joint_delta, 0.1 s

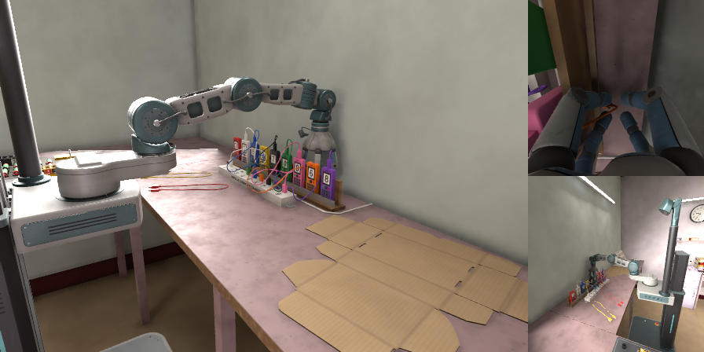R joints 2 5 69 33 0 78 40, 767 -65 58, -1 0 -100, 70 -72 -1, 27, tips 0 -23 157, 24 0 157, 0 24 157, -23 0 157. Torso joints 574. Base. Camera -42 -921 416, 54 79 -30, 83 -56 1

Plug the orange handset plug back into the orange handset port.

R496505490525500481499491t500505500i495500500m500495500r505500500 B500500500
